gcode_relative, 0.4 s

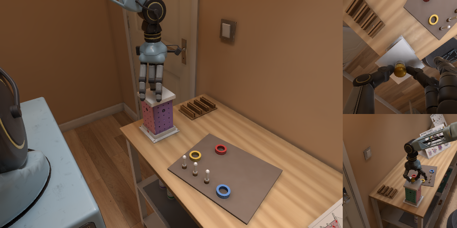R 569 396 1054, 0 1 -100, -70 -72 0, 27, tips 0 -26 176, 30 94 176, 0 24 178, -30 95 176. Base. Camera 158 -308 1474, 46 68 -57, 81 -58 -3

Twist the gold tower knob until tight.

G91 G1 X0.4 Y0.1 Z-0.1 A0.0 B0.0 C-6.6 S31.7
M100 (thumb) 0.0 -4.4 0.3
M100 (middle) 0.0 6.6 0.5
